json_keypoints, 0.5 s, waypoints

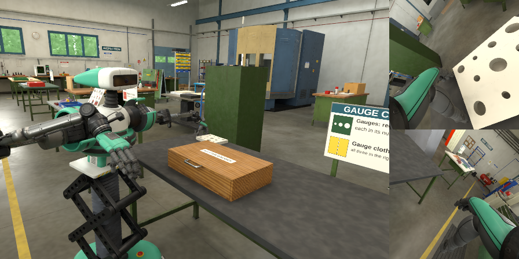R 441 -314 245, 17 -2 -98, 98 -9 17, 96, tips 15 -12 123, 21 106 124, 4 106 125, -13 107 121, -28 104 102. L 95 928 21, -11 5 -99, -36 -93 0, 96, tips 15 12 123, 21 -106 124, 4 -106 125, -12 -107 122, -28 -104 102. Base. Camera 978 -843 573, -46 85 -25, 88 48 3
{"right": {"points": [420.7, -312.3, 363.1, 384.5, -309.2, 234.9, 498.3, -319.3, 255.0], "thumb": [14.9, -12.4, 122.7], "index": [21.4, 105.8, 123.8], "middle": [3.7, 106.0, 125.4], "ring": [-12.5, 106.9, 121.5], "little": [-28.1, 104.3, 102.3]}, "left": {"points": [107.5, 922.6, 139.7, 73.8, 874.1, 20.2, 115.9, 982.2, 20.8], "thumb": [14.9, 12.1, 122.7], "index": [21.3, -106.0, 124.0], "middle": [4.1, -106.4, 125.4], "ring": [-12.4, -106.5, 121.6], "little": [-28.3, -104.1, 102.3]}, "base": [0.0, 0.0, 0.000]}

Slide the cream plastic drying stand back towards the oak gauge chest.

{"right": {"points": [420.8, -312.5, 363.0, 384.7, -309.4, 234.7, 498.5, -319.5, 254.9], "thumb": [14.9, -12.5, 122.6], "index": [21.3, 106.3, 124.8], "middle": [3.8, 105.4, 125.3], "ring": [-12.5, 107.1, 121.4], "little": [-28.1, 104.5, 102.3]}, "left": {"points": [138.7, 906.2, 139.1, 106.4, 857.0, 19.7, 149.1, 964.3, 19.8], "thumb": [14.9, 12.2, 122.6], "index": [21.3, -105.9, 123.6], "middle": [4.2, -106.8, 125.2], "ring": [-12.4, -106.0, 121.9], "little": [-28.4, -104.1, 102.4]}, "base": [-0.1, 0.0, 0.001]}
